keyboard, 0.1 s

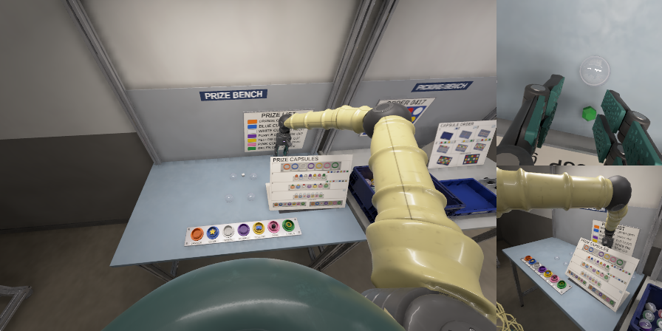R 213 725 821, 0 100 -1, -100 0 -5, 45. Base. Camera 827, 0 72 70, 100 0 0

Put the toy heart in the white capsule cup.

> d16 f3 w5
